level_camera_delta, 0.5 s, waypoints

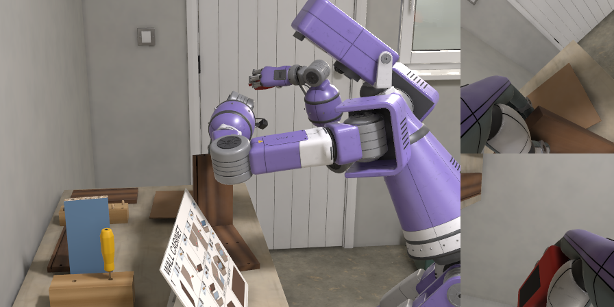R 103 400 2080, -33 34 88, -94 -17 -28, 35, tips 3 22 122, 21 69 125, 5 75 126, -14 65 122. L -33 574 1771, -23 97 -5, 21 0 -98, 11, tips 15 -34 124, 20 -61 125, 4 -60 126, -12 -59 122. Base. Camera 791, 0 29 96, 100 1 0

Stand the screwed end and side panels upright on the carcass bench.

R501499500500500500485t509548478i499472488m499480493r502496499 L517504503499500508489t501483494i500509497m500506497r500503499
